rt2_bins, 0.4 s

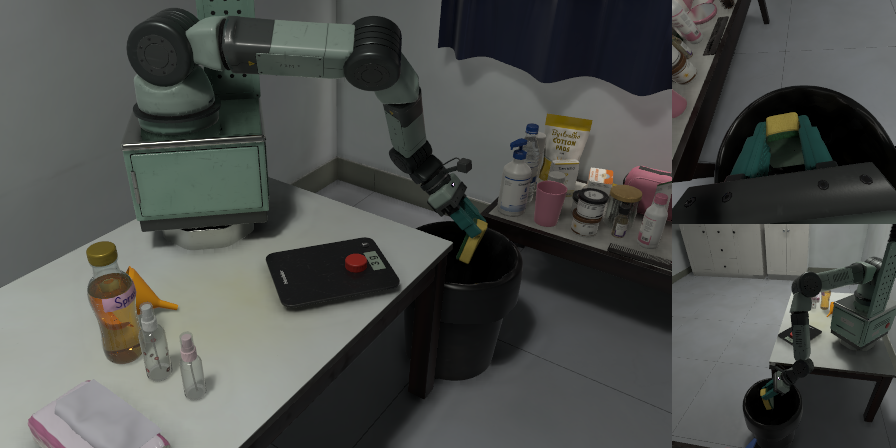R 23 587 372, 39 62 -68, 84 -54 0, 37. Camera 1146 102 1099, -84 13 -52, 15 99 -1

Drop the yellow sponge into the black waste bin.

0 128 128 116 130 127 132 171
